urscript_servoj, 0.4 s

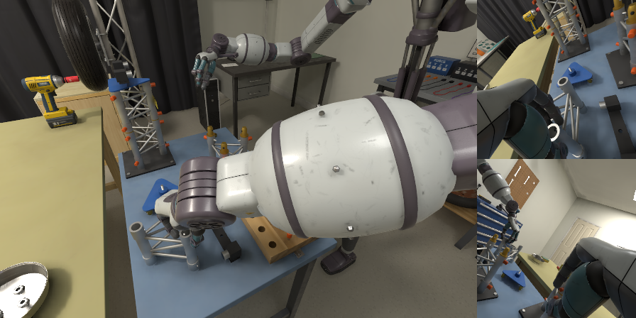R joints 5 47 14 99 108 -55 -63, 599 -443 973, 41 40 -82, 58 58 57, 12, tips 21 36 154, 23 81 155, 9 55 93. L joints 85 40 -98 69 112 -37 -45, 803 199 840, 0 0 -100, -53 85 0, 30, tips 22 -32 153, 34 -83 155, 9 -83 154. Torso joints 546. Base. Camera 797 528 1283, -29 -75 -60, -93 36 -1
servoj([0.0908, 0.8204, 0.2457, 1.7322, 1.8795, -0.9520, -1.1072]) # right
rq_move(230) # right
set_thumb([0.021, 0.036, 0.154]) # right
set_index([0.023, 0.081, 0.155]) # right
set_middle([0.009, 0.055, 0.093]) # right
servoj([1.4765, 0.6900, -1.7151, 1.1965, 1.9473, -0.6387, -0.7810]) # left
rq_move(190) # left
set_thumb([0.022, -0.032, 0.153]) # left
set_index([0.034, -0.083, 0.155]) # left
set_middle([0.009, -0.083, 0.154]) # left
set_torso([0.546])
set_base([0.000, 0.000, 0.0000])

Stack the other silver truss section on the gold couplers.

rq_move(231) # right
rq_move(208) # left
set_thumb([0.022, -0.033, 0.153]) # left
set_index([0.034, -0.075, 0.155]) # left
set_middle([0.009, -0.075, 0.155]) # left
